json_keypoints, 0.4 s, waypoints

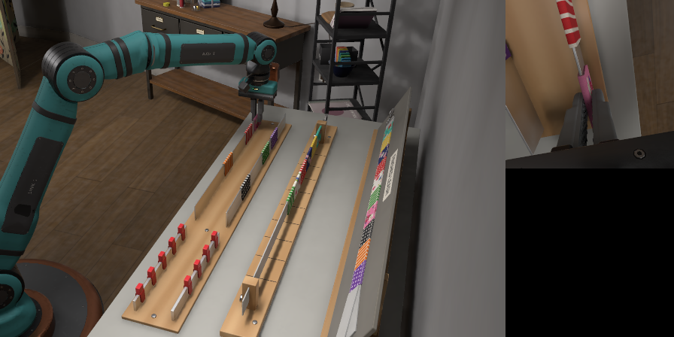R 330 804 39, 0 0 -100, -95 -33 0, 8. Camera 1203 -444 799, -49 69 -53, 81 59 2
{"arm": {"points": [329.5, 804.2, 158.8, 342.6, 808.8, 38.8, 316.5, 799.8, 38.8]}}

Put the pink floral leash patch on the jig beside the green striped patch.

{"arm": {"points": [329.1, 803.8, 177.9, 338.6, 807.1, 57.9, 319.7, 800.6, 57.9]}}
